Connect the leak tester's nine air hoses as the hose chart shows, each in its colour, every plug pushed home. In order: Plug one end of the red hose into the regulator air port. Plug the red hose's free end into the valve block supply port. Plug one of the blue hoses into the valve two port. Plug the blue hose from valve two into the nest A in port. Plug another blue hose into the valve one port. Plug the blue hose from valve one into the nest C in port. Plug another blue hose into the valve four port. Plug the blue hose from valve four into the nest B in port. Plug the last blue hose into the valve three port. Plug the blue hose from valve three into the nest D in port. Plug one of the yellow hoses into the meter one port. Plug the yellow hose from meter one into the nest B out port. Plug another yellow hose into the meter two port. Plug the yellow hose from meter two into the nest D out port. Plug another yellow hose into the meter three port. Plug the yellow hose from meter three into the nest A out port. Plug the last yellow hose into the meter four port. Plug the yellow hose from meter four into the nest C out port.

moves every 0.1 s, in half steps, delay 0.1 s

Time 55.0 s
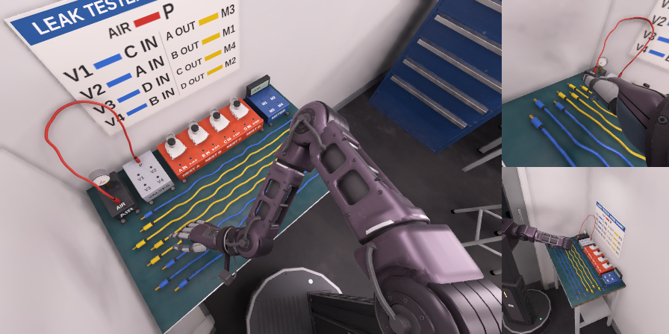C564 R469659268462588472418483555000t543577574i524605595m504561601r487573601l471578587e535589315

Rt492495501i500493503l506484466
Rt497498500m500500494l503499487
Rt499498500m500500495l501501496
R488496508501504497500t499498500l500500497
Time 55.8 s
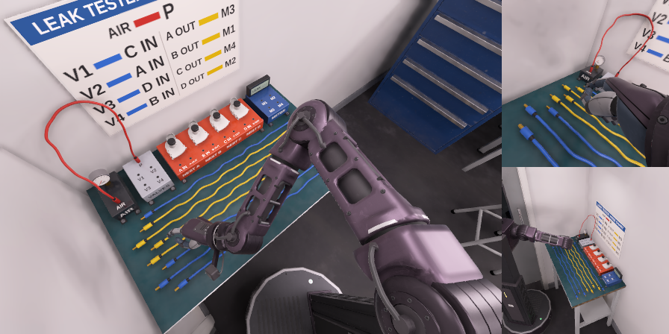C564 R463657273466591476421487560000t527565579i524592602m505533554r492532550l482532546e533588315

R414504557507524477500
R419518553507524477500
R428534548506522480500
R444544537506518484500
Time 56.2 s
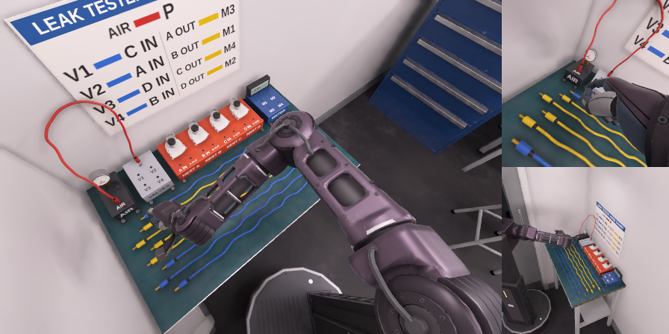C564 R445659285479597485431496573000t527565579i524592602m505533554r492532550l482532546e523593310

R464546523504512489500
R482544513504506494500e475522474
R493542508e487516482
R497540503
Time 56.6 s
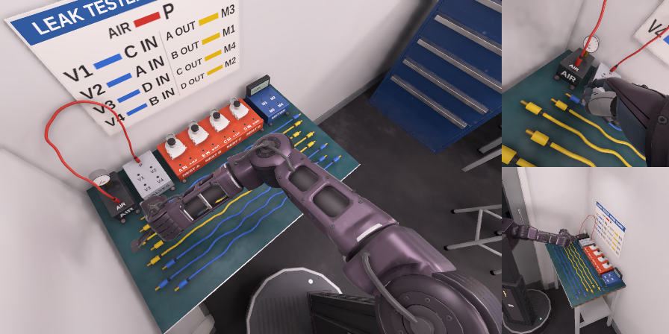C564 R436669291487599489438501579000t527565579i524592602m505533554r492532550l482532546e514600302

R500538500
R503536501
R502530499
R503520497
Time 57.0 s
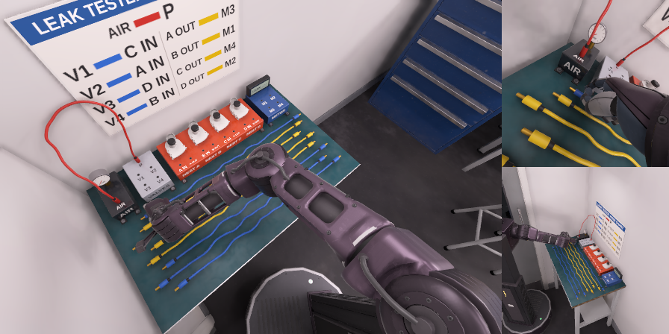C564 R436677292487599489438500579000t527565579i524592602m505533554r492532550l482532546e514604300

R507508490
R511500486
R511498486
R507488490
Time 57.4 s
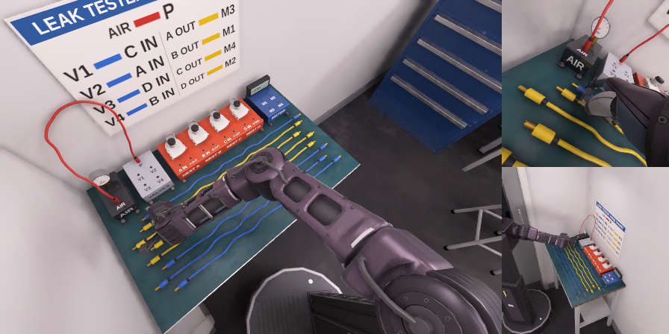C564 R437679290487599490438500579000t527565579i524592602m505533554r492532550l482532546e514605299

R503470497
R500460500
R498462501
R498472501
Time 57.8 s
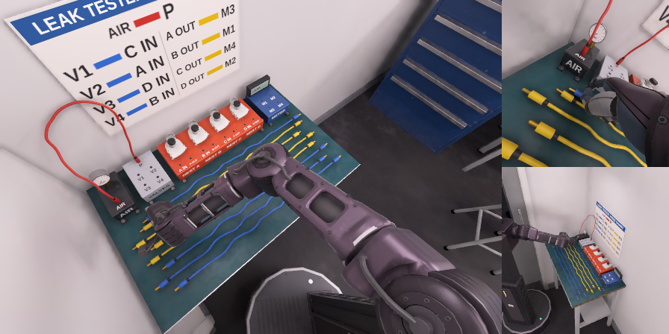C564 R438674290487599490438500579000t527565579i524592602m505533554r492532550l482532546e515602301

R500484500
hold
hold
hold
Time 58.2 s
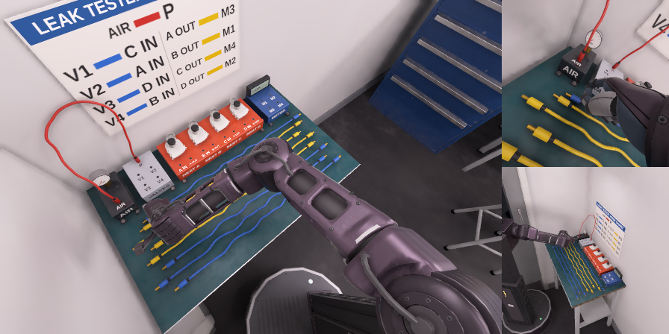C564 R437671290487599489438500579000t527565579i524592602m505533554r492532550l482532546e515601302

Rt500498503i499500501
Rt499486514i496499501m500501501
Rt494457527i492498502m500501504r500500501l500500501
Rt490435523i491497502m501502507r500500503l500501502
Rt489443512i493497501r500502505l501501503
Rt489458499i495498501r500502505l501501503
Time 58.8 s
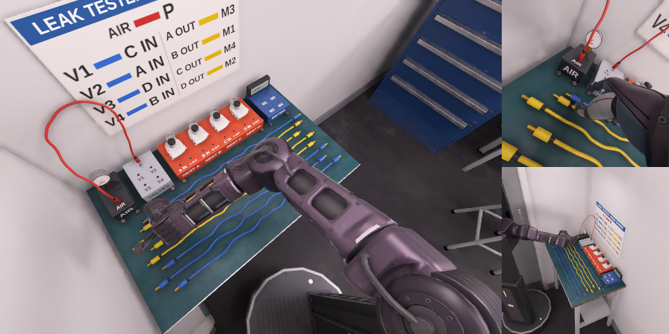C564 R437671290487599489438500579019t523531605i517591603m505534557r492532550l482532547e515601302

Rm500502503
hold
Rt499498499i500498500
R499498503496496502500t500508499i500492499
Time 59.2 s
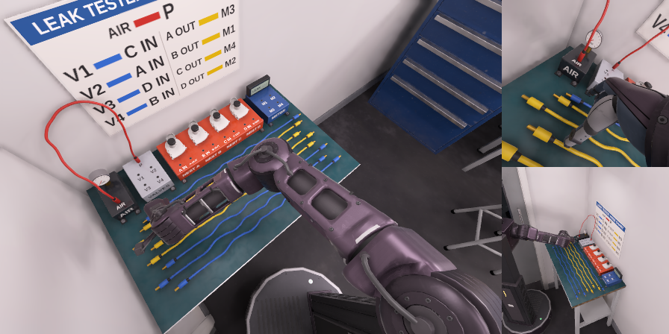C564 R437671290487599489438500579059t513491604i513588604m505537562r492534555l482533550e515601302

R496500511491492504500t500513495i500488493
R494502520485486507500t500515489i500488491
R493502527482480508500t500512488i500490487
R492502530480478509500t501511491i501490492
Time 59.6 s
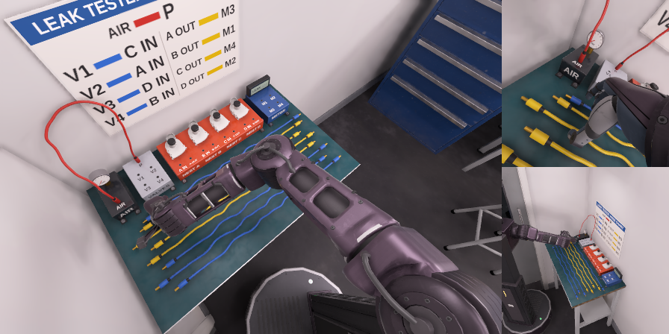C564 R436671292485597483434503575040t513503600i513574600m505537563r492534555l482533550e517600304

R491500528478478510500t501511495i501490495
R491500524483480510500t501510498i501490499
R491498519486484508500t501509500i501494500
R494498511492490506500t500505499i501495498m500500499r500500499l500500499
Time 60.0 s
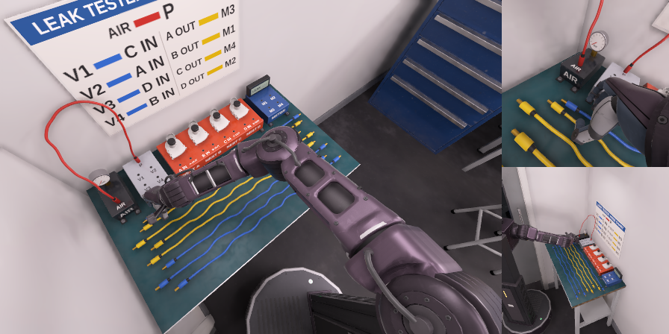C564 R434672298483593466422508563021t514516590i514562591m505537563r492534555l482533550e519597306

R498498505t500499500i501495500r499500500l500500501
Rt500502499i500496499l500500501
Rt501507497i502488496m500500498r500500499l500500499
Rt500502500i500499500m500500501r500500501l501500500
